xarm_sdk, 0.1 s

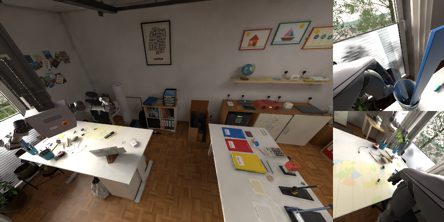R 409 -451 239, 0 0 -100, 18 98 0, 96, tips 15 -12 123, 26 105 124, 5 106 125, -16 106 122, -40 102 103. L 617 576 178, 22 -28 -93, -89 -44 -8, 0, tips 15 -40 124, 21 -54 126, 5 -49 124, -12 -42 57, -28 -39 52. Base. Camera -1391 -248 1220, 63 -54 -57, -68 -73 -6
right.set_servo_cartesian([409.1, -451.1, 239.3, 179.9, -0.2, 169.7])
right.set_gripper_position(850)
right.move_thumb(15.0, -12.1, 123.1)
right.move_index(25.9, 105.5, 124.4)
right.move_middle(5.0, 106.4, 125.3)
right.move_ring(-16.1, 106.2, 121.7)
right.move_little(-39.7, 102.0, 103.2)
left.set_servo_cartesian([617.0, 575.8, 178.3, -175.0, -20.5, -65.5])
left.set_gripper_position(0)
left.move_thumb(15.0, -40.0, 123.9)
left.move_index(21.0, -54.2, 125.8)
left.move_middle(5.0, -48.6, 124.0)
left.move_ring(-11.7, -42.1, 56.9)
left.move_little(-27.6, -39.4, 52.3)
base.move(0.0, 0.0, 0.0)

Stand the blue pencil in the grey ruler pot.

right.set_servo_cartesian([409.1, -450.9, 239.2, 179.9, -0.2, 169.6])
right.move_thumb(15.0, -12.0, 123.1)
right.move_index(25.9, 105.4, 124.4)
right.move_ring(-16.1, 106.2, 121.8)
left.set_servo_cartesian([616.9, 576.0, 158.5, -174.9, -20.6, -65.5])
left.move_thumb(15.8, -45.4, 122.2)
left.move_index(20.6, -48.6, 123.6)
left.move_middle(5.0, -48.6, 123.5)
left.move_ring(-11.6, -42.1, 56.8)
left.move_little(-27.3, -39.1, 52.3)
base.move(-0.1, -0.1, 0.0)
